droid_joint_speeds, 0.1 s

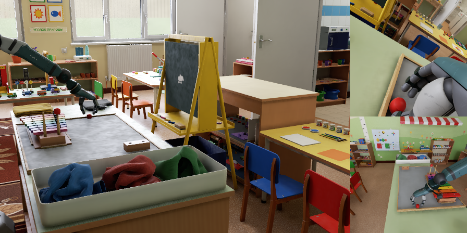R joints -89 43 82 16 14, 43 706 49, -14 3 -99, 21 98 0, 36, tips 15 22 124, 24 72 125, 6 72 125. Torso joints 471. Base. Camera 2055 282 534, -88 41 -25, 42 91 0

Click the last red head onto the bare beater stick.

[0.00, 0.08, 0.02, -0.10, 0.00, 0.63, 0.000, 0.000, 0.000, 0.000, 0.000, 0.000, 0.000, 0.000, 0.000, 0.000, 0.000, 0.000, 0.00]
